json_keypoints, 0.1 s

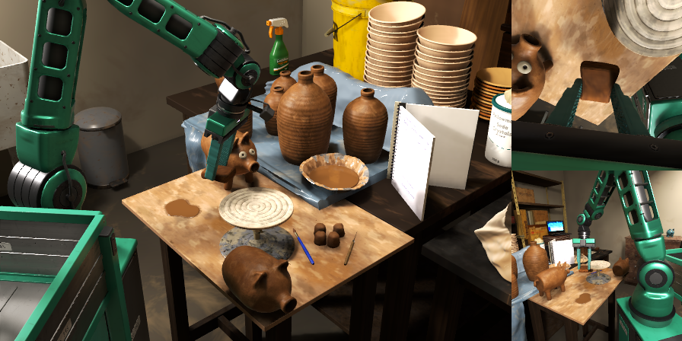R 485 -371 138, 9 26 -96, -95 32 -1, 48. Camera -724 -623 830, 86 11 -49, 12 -99 -2
{"arm": {"points": [473.9, -402.2, 253.1, 517.0, -382.3, 137.8, 453.1, -360.5, 137.4]}}

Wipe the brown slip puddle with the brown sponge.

{"arm": {"points": [474.0, -383.9, 241.2, 512.9, -357.2, 125.9, 446.7, -346.2, 125.7]}}
